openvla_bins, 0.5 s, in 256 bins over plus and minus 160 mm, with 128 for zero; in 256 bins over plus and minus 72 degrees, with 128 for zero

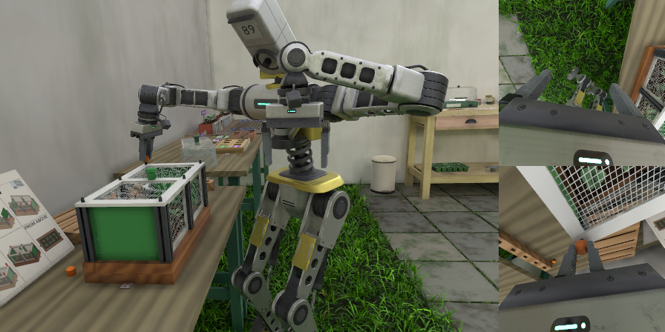R -352 -32 1175, -16 94 30, -36 23 -90, 21. L 98 -12 739, 5 97 23, -93 -4 36, 110. Base. Camera 457, -5 -97 -23

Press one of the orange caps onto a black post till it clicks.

129 146 132 128 128 128 0 128 128 128 128 128 128 255 128 128 128
